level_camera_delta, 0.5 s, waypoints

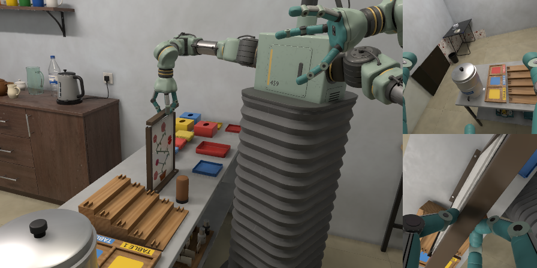R -136 363 1250, -2 100 5, 95 3 -31, 18, tips 0 -23 145, 5 13 140, -5 13 140. L 197 38 698, -96 29 -4, -8 -15 98, 142, tips 0 82 147, 71 -41 147, -71 -41 147. Base. Camera 694, 1 34 94, 100 -4 0

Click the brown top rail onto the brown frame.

R509501495500500500510t500540473i473475470m527475469 L500500501500500500500 B500500500
